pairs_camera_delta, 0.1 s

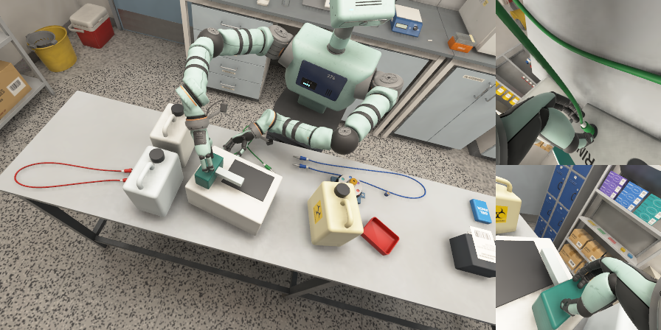R -115 -10 760, 9 55 83, 5 83 -56, 32, tips 15 17 105, 20 63 105, 4 61 105. L -61 -36 960, -38 86 -34, 88 22 -43, 28, tips 13 -20 104, 20 -60 105, 6 -62 105. Base. Camera 853, 11 -52 -85

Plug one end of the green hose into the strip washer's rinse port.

R: position x=-2 y=+6 z=+9 rotation rx=+0.6 ry=+0.2 rz=+0.0 grip=+12 thumb thumb_x=+0 thumb_y=-7 thumb_z=+0 index index_x=+0 index_y=+0 index_z=+0 middle middle_x=+0 middle_y=+10 middle_z=+2 | L: position x=-1 y=+2 z=+1 rotation rx=+0.1 ry=+0.0 rz=+0.0 grip=+3 thumb thumb_x=+0 thumb_y=+1 thumb_z=+0 index index_x=+0 index_y=+0 index_z=+1 middle middle_x=+0 middle_y=+0 middle_z=+1 | base forward=+0 left=+0 turn_left=+0.0
